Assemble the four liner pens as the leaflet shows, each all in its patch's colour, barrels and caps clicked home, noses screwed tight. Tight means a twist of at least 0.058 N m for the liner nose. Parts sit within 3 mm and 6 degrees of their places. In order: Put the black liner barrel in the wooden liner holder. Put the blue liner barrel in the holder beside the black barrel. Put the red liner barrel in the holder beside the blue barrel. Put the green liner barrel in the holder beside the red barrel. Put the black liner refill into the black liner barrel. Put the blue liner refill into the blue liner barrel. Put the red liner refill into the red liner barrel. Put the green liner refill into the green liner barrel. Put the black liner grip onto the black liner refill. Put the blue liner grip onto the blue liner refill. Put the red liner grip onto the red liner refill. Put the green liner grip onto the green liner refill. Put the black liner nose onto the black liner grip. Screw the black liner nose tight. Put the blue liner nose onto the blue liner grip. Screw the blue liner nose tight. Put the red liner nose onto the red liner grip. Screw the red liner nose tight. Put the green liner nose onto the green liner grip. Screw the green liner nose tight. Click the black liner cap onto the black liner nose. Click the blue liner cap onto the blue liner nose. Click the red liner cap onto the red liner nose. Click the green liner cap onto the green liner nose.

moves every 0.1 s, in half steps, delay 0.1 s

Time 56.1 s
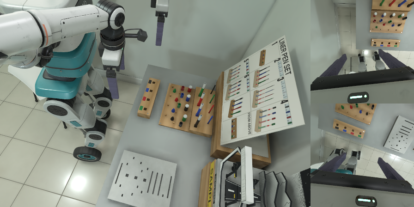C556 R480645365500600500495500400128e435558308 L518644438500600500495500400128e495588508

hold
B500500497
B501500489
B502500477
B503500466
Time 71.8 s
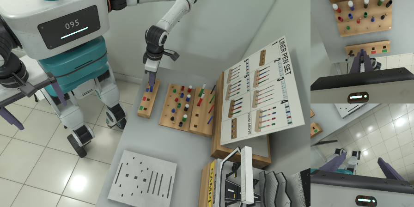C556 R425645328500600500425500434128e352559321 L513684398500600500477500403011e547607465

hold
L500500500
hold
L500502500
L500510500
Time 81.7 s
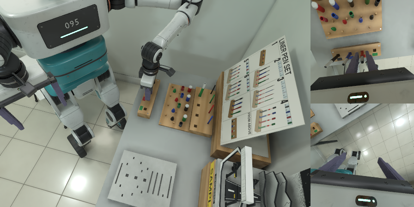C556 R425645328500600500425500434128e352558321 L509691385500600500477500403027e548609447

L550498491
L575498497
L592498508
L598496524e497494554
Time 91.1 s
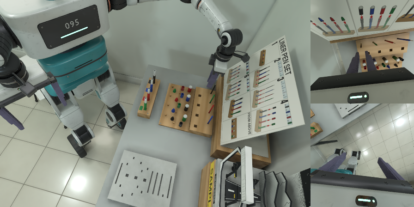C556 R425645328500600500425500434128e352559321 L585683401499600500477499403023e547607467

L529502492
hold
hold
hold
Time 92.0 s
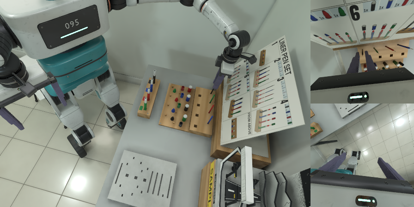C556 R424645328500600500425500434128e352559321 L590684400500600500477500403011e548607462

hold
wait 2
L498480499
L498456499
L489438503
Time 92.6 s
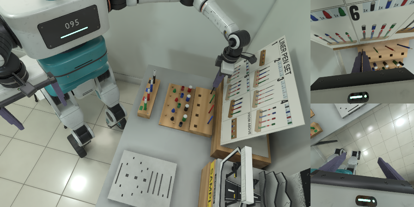C556 R425645328500600500425500434128e352559321 L590682400500600500477500403004e548607462

L473434505
L445444508
L417458512
L405466516
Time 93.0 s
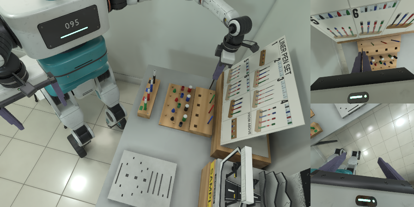C556 R425645328500600500425500434128e352559321 L583669401501600500477500403004e546603467

L403468515e486490545
L402468514
L402468514
L403468515
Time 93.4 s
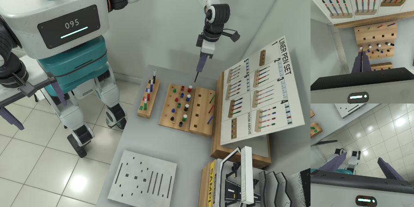C556 R425645328500600500425500434128e352558321 L562661404501600500477500403004e543601477

L401468516
L402466514
L402468514
L403472515
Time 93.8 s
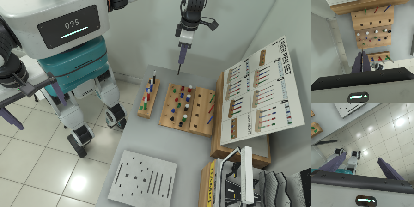C556 R424645328500600500425500434128e352558321 L540654408501600500477500403004e542600482

L408478515
L424490512
L445500508e499486497
L471502505
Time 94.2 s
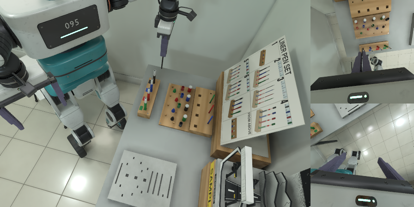C556 R424645328500600500425500434128e352558321 L521649411501600500477500403004e541598482

hold
hold
hold
L493510500
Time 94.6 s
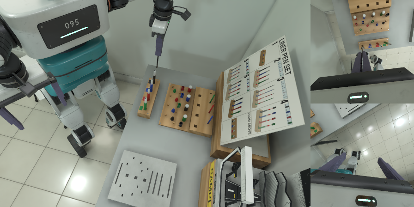C556 R425645328500600500425500434128e352558321 L518649412500600500477500403004e541597482

L487520501
L490522501
L497520501
L500516500
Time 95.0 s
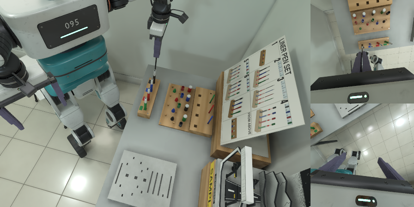C556 R424645328500600500425500434128e352558321 L516653412500600500477500403004e541598482

L500510500
L500504500
hold
hold
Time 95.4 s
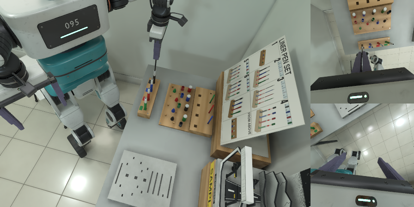C556 R424645328500600500425500434128e352558321 L516655412500600500477500403004e541599482

L500520500
L500540500
L500552500
L500556500
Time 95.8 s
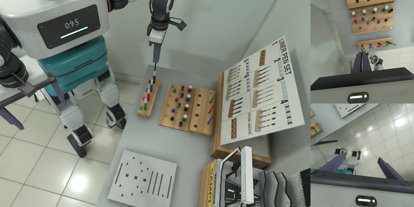C556 R424645328500600500425500434128e352558321 L516661412500600500477500403004e541600482

L500556500
L500554500
L502542501
L500526500
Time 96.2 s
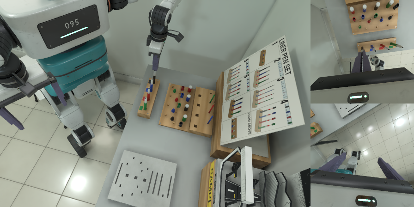C556 R425645328500600500425500434128e352558321 L516673412500600500477500403004e542604483

L500512500
hold
hold
L500500500500500500520
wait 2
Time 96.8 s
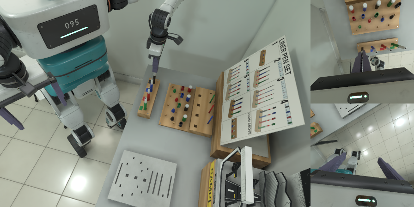C556 R425645328500600500425500434128e352558321 L516676412500600500477500403004e542605483

hold
hold
hold
hold
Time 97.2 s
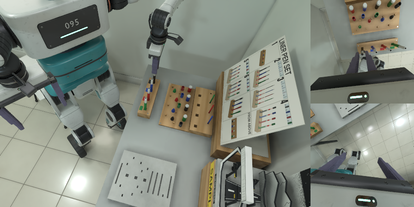C556 R424645328500600500425500434128e352558321 L516676412500600500477500403024e542605483

hold
L522498495
L546498486
L565500472
